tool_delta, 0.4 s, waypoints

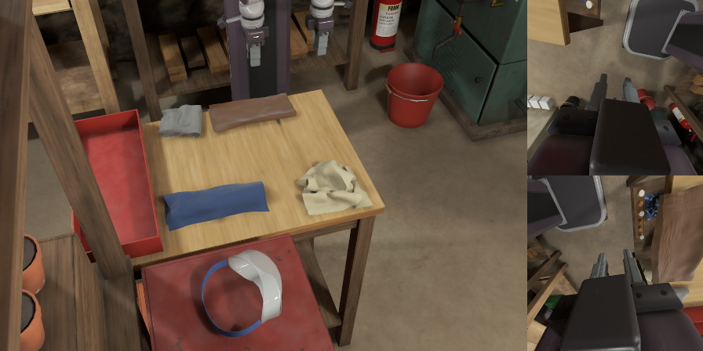R -58 997 1408, -1 100 0, 26 0 -97, 30. L 148 999 1459, 0 100 0, -25 0 97, 29. Base. Camera 1874, -2 74 68, 100 3 0

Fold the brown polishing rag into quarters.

R496503502501501500500 L504497501500499500500 B501499500
